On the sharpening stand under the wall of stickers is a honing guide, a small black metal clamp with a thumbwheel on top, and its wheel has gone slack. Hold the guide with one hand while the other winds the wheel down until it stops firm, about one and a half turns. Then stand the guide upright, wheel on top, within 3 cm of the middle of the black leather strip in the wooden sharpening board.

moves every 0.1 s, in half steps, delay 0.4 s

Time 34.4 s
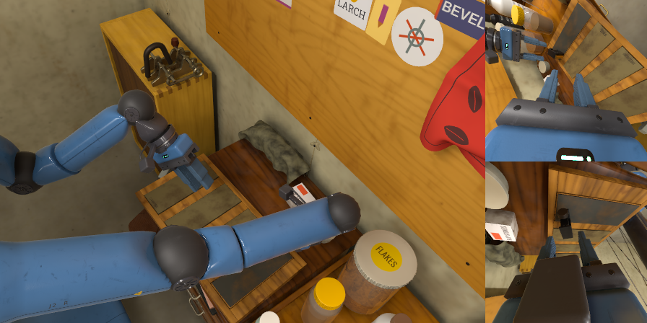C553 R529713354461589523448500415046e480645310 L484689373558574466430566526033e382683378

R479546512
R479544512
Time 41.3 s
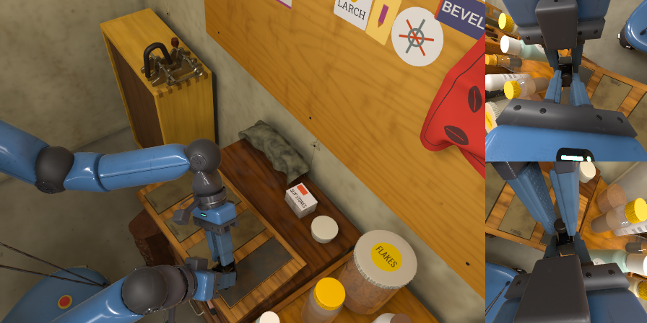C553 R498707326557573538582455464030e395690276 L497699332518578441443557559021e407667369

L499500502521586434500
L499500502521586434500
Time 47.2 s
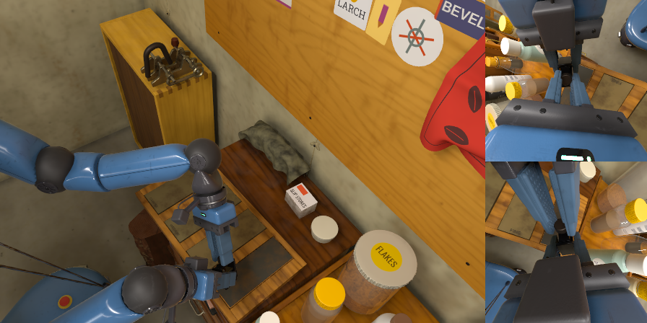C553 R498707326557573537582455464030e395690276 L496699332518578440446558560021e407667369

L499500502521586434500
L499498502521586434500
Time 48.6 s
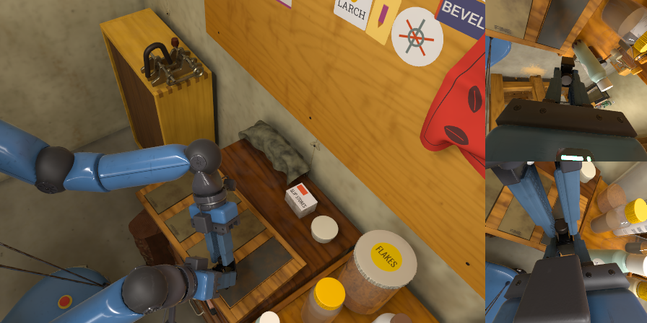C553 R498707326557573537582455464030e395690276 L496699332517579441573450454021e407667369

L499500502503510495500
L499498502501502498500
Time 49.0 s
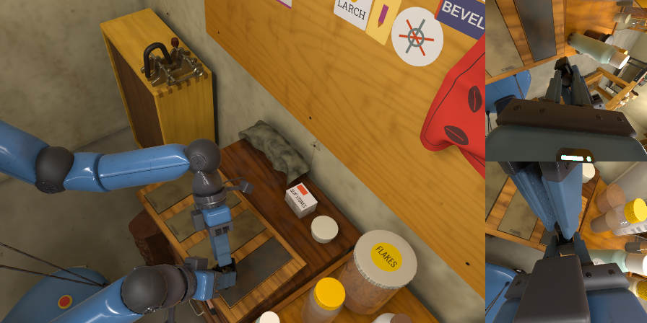C553 R498707326557573537581455464030e395690276 L496699332518578440528438427021e407667369

L499500502500500500510
hold
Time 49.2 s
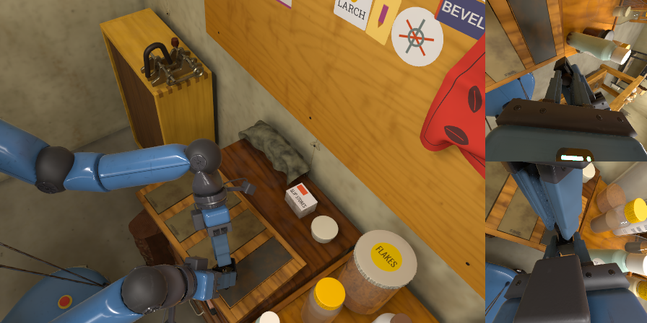C553 R498707326557573537581455464030e395690276 L496699332517579441524438425021e408667369

hold
hold
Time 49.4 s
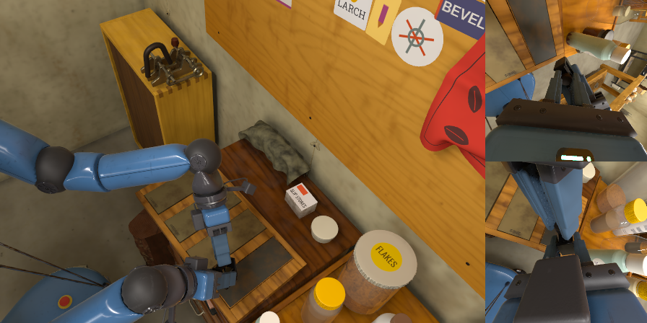C553 R498707326557573537582455464030e395690276 L496699332518579441524438425021e407667369

L498494504
L494476517
R500500500502502501500 L489458537500500500540
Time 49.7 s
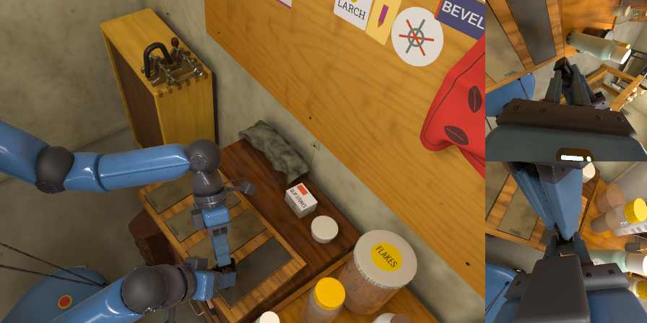C553 R498707326557573537581454464030e395690276 L496699332517578440524438425026e407667369

R509510504504508506500 L479452561500496500540
R521520512510516512500 L466454579500492500540
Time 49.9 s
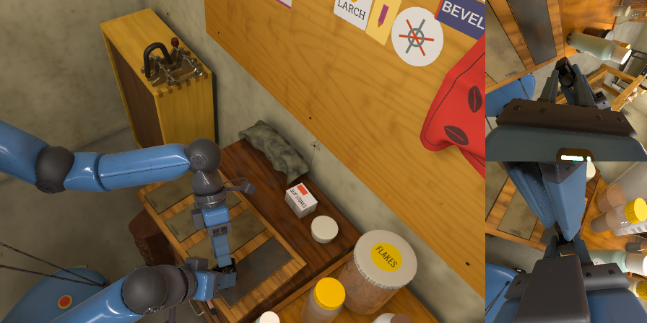C553 R498707326557573537582455464030e395690276 L496699332517578441524438425031e407667369

R534528526521526512500 L452466586500488500535
R546530538529534510500 L439480584500484500500
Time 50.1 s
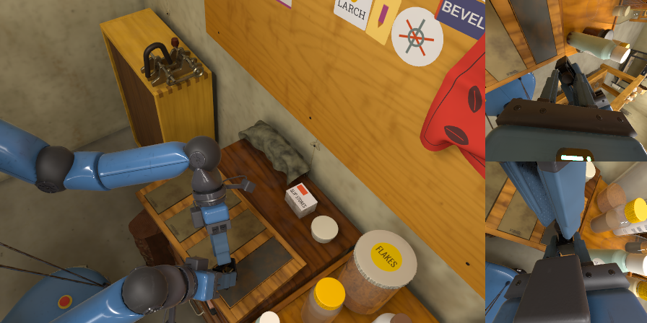C553 R498707326557573537582455464030e395690276 L496697334517579441524438425031e407667369

R546530542536536504500 L427490578499480502500
R541528540542536496500 L422494573499480502500
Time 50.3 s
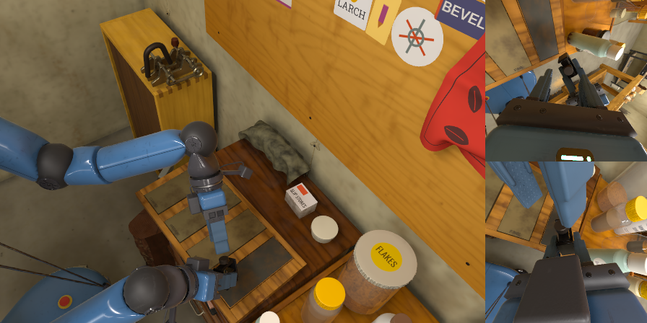C553 R499708326556574537582457461030e396690277 L494691340518579441525438425059e406668372

R535526533545534491500 L425498563499482502500
R527526527544532488500 L434498553499486502500
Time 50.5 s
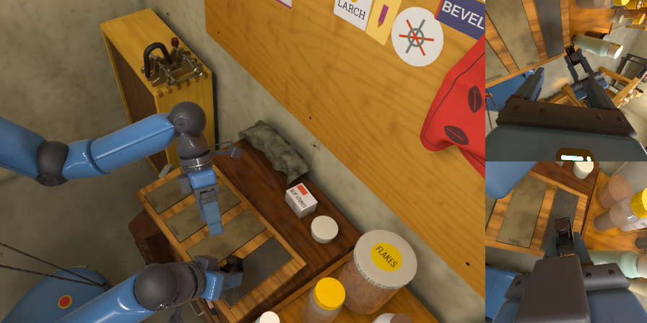C553 R504712330557574537578467447030e401691279 L487687352522579442529438427094e399673378

R518524518537526487500 L450500538502490501500
R511520510529518490500 L465502525502492501500
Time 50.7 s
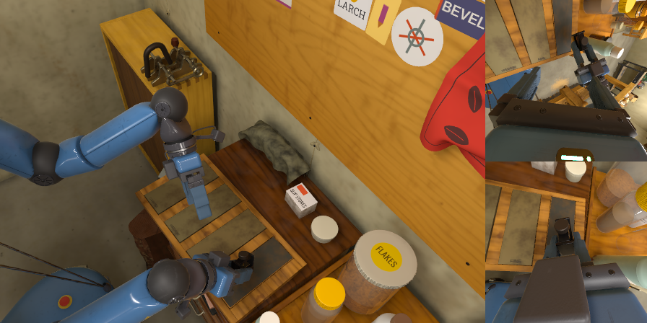C553 R508715334560571538572474436030e402691279 L481686358526578444533438429094e395676379

R505520504521510493500 L483502512
R499518502513506495500 L494500504
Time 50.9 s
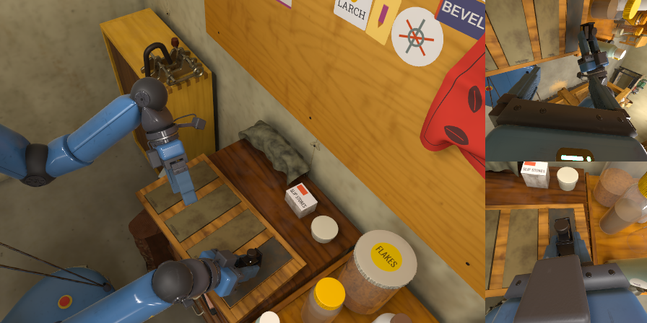C553 R513718338567562541562483424030e402691279 L473686366530578445539438432094e388680381

R498510499
hold
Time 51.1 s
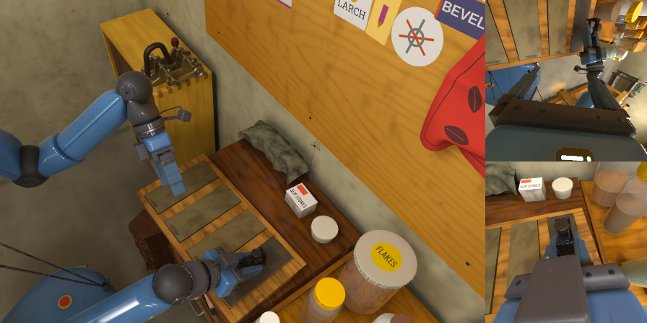C553 R515721340574553542553492416030e401691278 L467685370532579447541438433094e383682382

hold
R500506500
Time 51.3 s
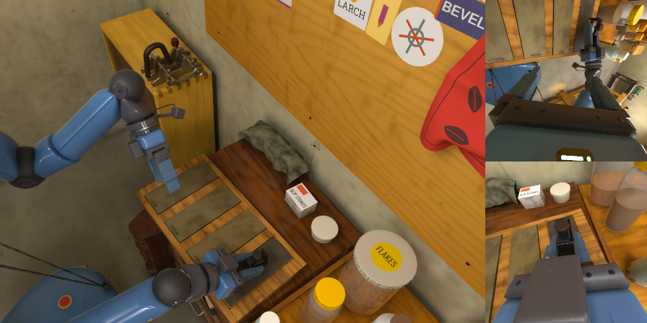C553 R516723341577547543549498413030e400691278 L465686372533579448543438434094e382683382

R500514500
R500514500501500498500
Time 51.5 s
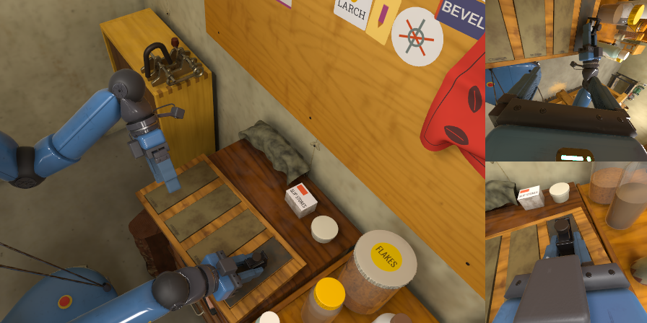C553 R516724341578546543548500412030e400691277 L465686372533579448543438434094e382683382

R500508500501500498516
hold
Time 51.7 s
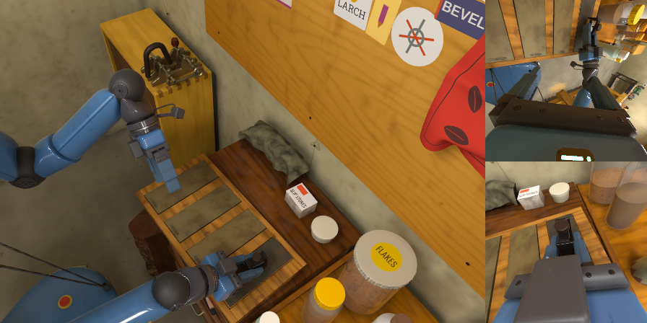C553 R516724340578546543548500412030e400691277 L465686372533579448543438434094e382683382

hold
hold
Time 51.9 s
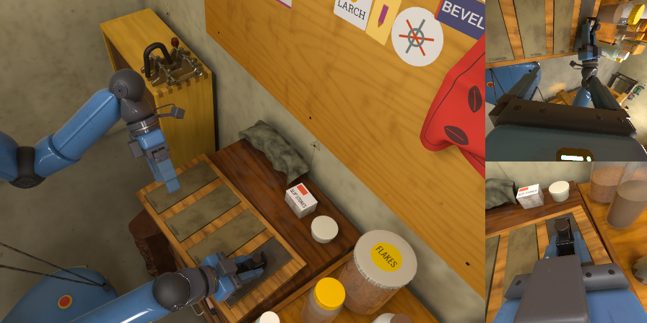C553 R516726341578546543548500412030e400691277 L465686372533579448543438434094e382683382

hold
R500500500
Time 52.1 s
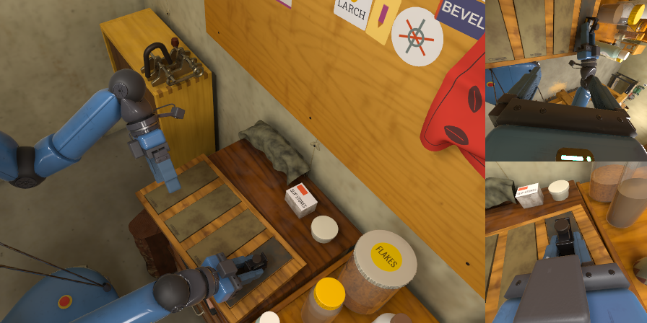C553 R516727341578545543548500412030e400691277 L465686372532579448543438434094e382683382

R500498500499500502540
R496488498497500507540
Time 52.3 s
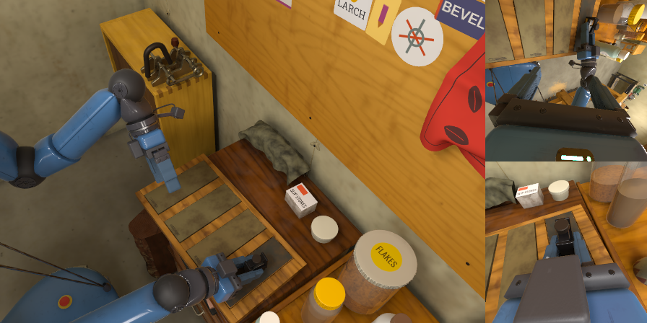C553 R516727341578545543548500412030e400691278 L465686372533579448543438434094e382683382

R493474497491500514534
R486462493487500523500
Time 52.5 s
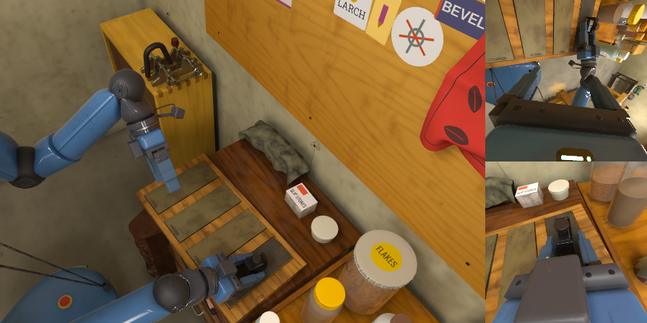C553 R516727341578545543548500412046e400691277 L465686372533579448543438434094e382683382

R480452490485500531500
R473450487484500532500
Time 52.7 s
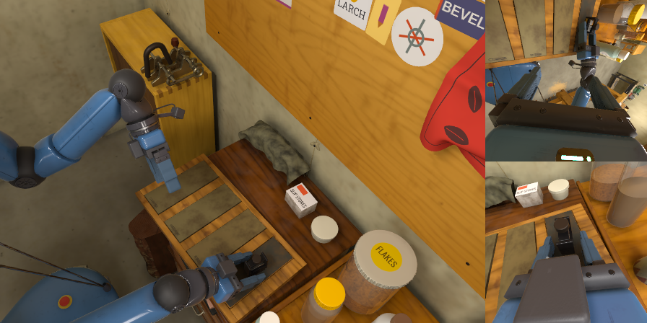C553 R516727341578546543548500412060e400691278 L465686372533579448543438434094e382683382

R467450482482500532500
R458444477486500524500
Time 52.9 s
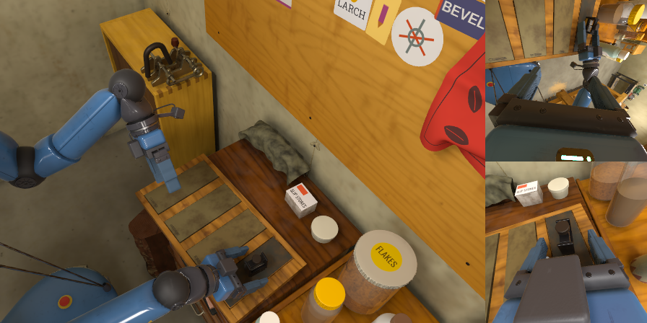C553 R515725340576551541548499412089e400691278 L465686372533579448543438434094e382683382

R451440474492500516500
R452448475496500509500
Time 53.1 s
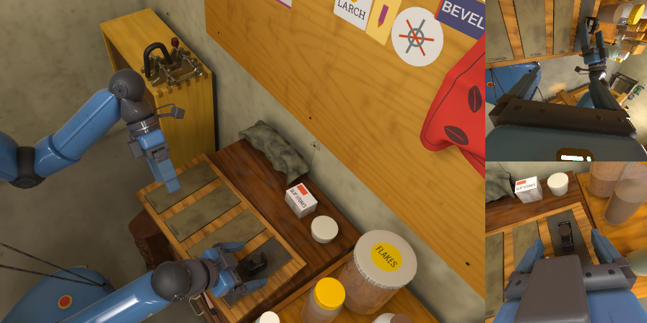C553 R513720339570561538548500412094e402691279 L465686372533579448543438434094e382683382

R461462479
R478480490
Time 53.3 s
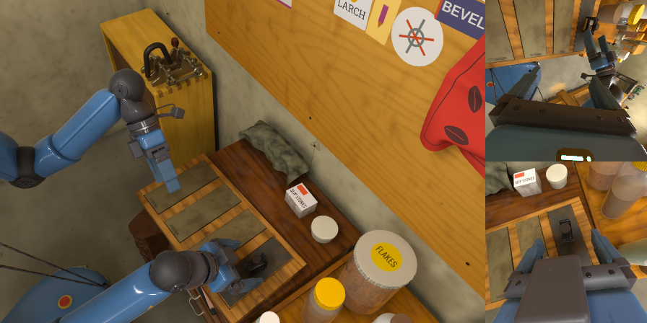C553 R509714337562571534548500412094e405691280 L465686372533579448543438434094e382683382

R495494497
R500500500
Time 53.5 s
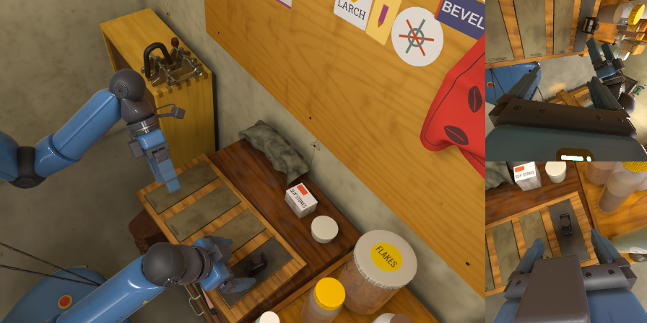C553 R504707334557575532548500412094e404691280 L465686372532579448543438434094e382683382

hold
hold
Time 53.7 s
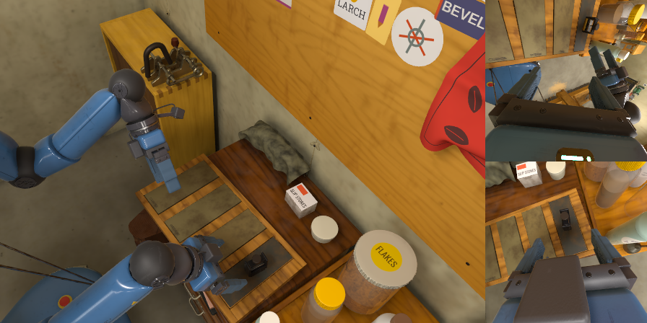C553 R500703332556577531548500412094e402691279 L464686372533579448543438434094e382683382

hold
hold
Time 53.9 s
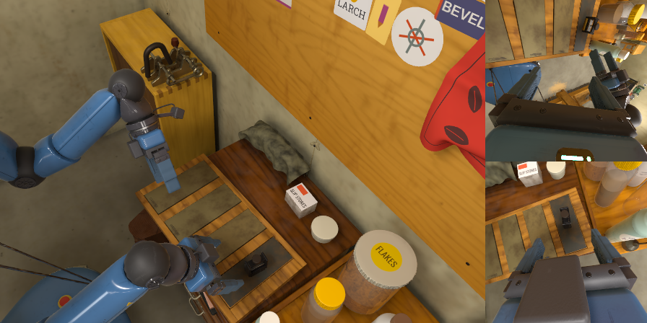C553 R499702331556577531548500412094e402691279 L465686372533579448543438434094e382683382

hold
hold
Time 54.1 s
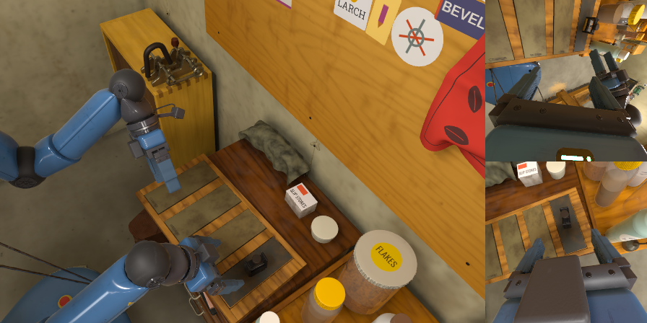C553 R499702331556577531548500412094e402691279 L465686372532579448543438434094e382683382

hold
hold
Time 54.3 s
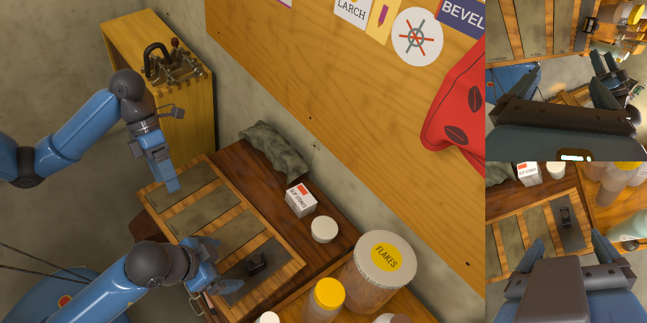C553 R499702331556577531548500412094e402691279 L465686372533579448543438434094e382683382

hold
hold
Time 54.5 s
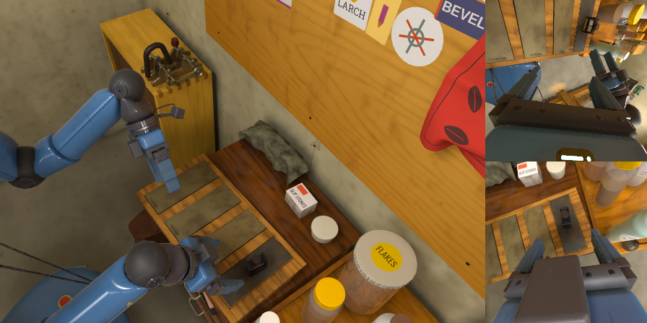C553 R499702331556577531548500412094e402691279 L465686372533579448543438434094e382683382

hold
hold
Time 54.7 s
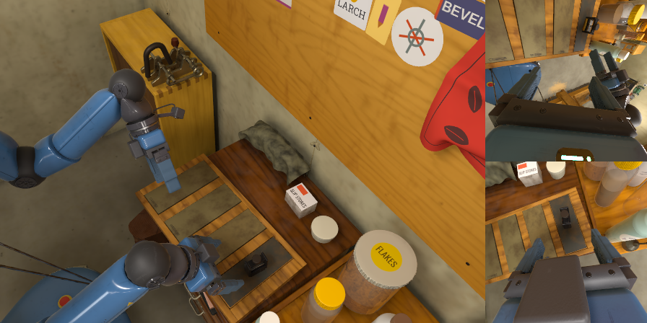C553 R499702331556577531548500412094e402691279 L465686372533579448543438434094e382683382

hold
hold
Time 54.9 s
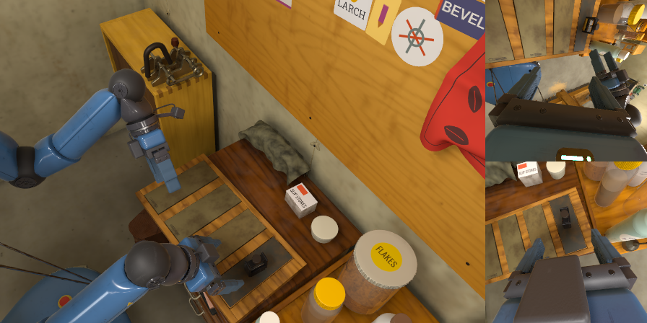C553 R499702331556577531548500412094e402691279 L465686372533579448543438434094e382683382

done
